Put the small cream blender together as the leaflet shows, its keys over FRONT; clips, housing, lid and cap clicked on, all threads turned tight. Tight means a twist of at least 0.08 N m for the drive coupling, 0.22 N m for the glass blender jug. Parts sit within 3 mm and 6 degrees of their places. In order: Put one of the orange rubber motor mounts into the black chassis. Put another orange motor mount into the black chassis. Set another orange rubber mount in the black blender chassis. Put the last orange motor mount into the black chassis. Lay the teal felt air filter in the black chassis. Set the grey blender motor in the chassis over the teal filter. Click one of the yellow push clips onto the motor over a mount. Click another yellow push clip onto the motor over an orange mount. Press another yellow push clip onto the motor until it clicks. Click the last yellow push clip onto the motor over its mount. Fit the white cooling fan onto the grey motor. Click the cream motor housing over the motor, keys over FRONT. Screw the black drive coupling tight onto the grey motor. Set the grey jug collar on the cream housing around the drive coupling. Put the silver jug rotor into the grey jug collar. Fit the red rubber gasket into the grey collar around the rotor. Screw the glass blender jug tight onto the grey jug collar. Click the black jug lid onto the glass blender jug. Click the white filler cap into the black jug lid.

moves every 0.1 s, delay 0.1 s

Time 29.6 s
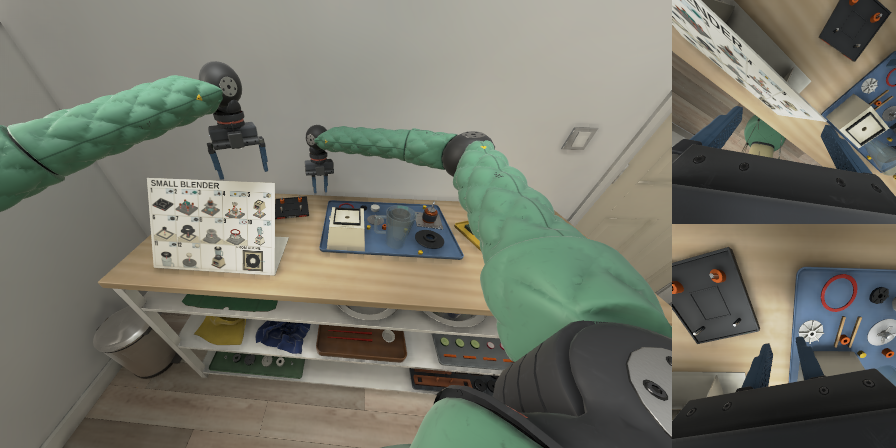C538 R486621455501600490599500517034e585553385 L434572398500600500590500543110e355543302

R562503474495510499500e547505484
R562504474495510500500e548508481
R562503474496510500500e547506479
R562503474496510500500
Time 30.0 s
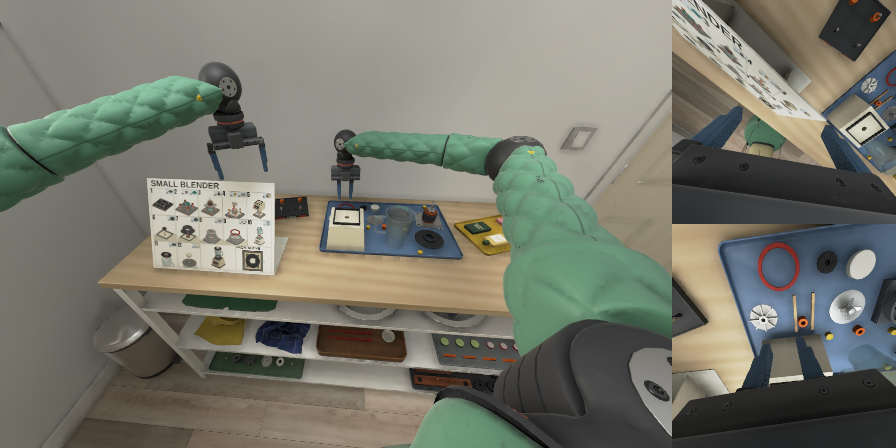C538 R512622445500599484600500502034e609553377 L434572398500600500590500543110e354543302

R562503474495509500500
R562503474495509500500
R557509475496509500500
R549519478497508500500
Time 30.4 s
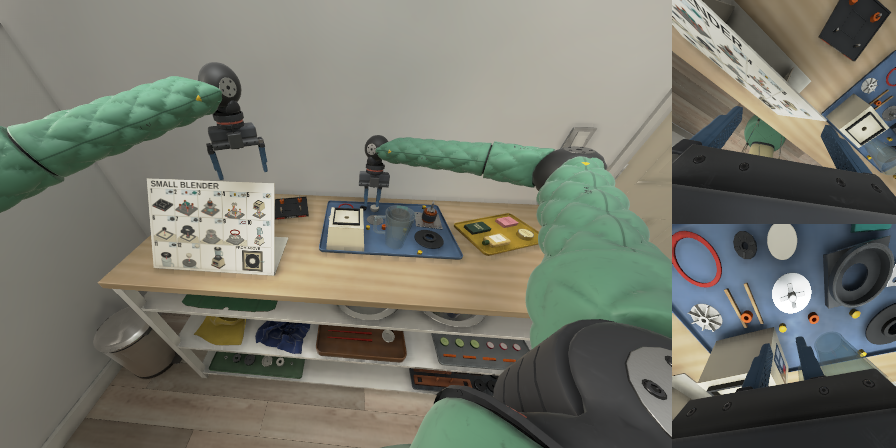C538 R538625435497598479599500489034e632555365 L433573398500600500590500543110e354544302

R534527485497506500500
R516530493e501508499
R502523498
R498510499
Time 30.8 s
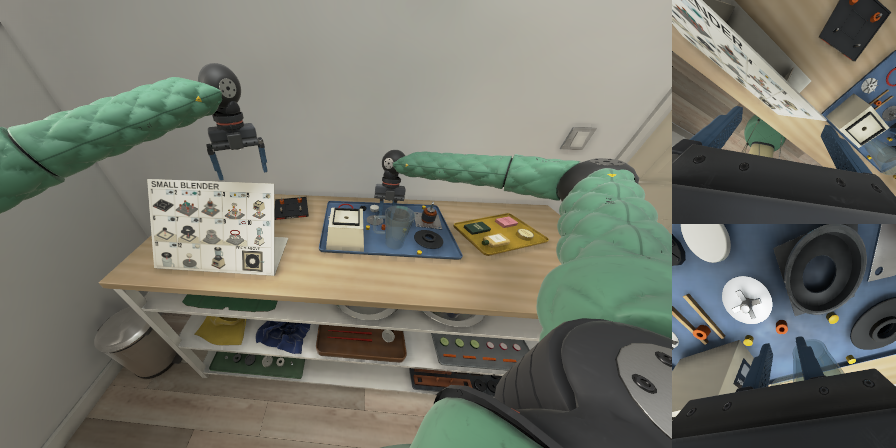C538 R549637431495597476598500482034e642559356 L433573398500600500590500543110e353544303

hold
hold
hold
hold
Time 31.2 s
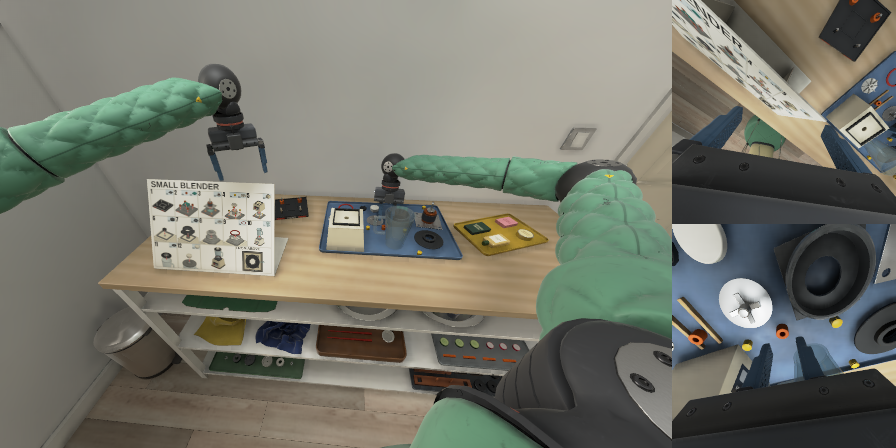C538 R549638430495597476598500482034e642559356 L433573398500600500590500543110e354544302

R499508499
R499519499
R499522499
R500517499
